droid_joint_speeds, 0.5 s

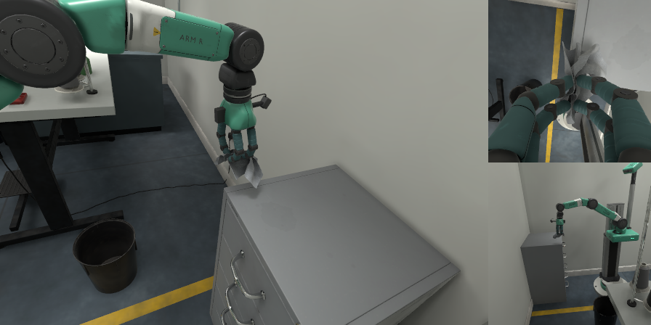R joints 81 51 48 0 75 90, 156 -645 894, 1 -10 -99, -99 -15 0, 0, tips 18 0 145, 18 16 145, -18 11 144, -18 -6 143. Torso joints 646. Camera -300 -402 1239, 70 -42 -58, -42 -90 13

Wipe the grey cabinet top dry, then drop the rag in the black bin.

[-0.29, -0.40, 0.94, 0.02, -0.53, -0.02, 1.00, 0.000, 0.000, 0.000, 0.000, 0.000, 0.000, 0.000, 0.000, 0.000, 0.000, 0.000, 0.000, 0.000]
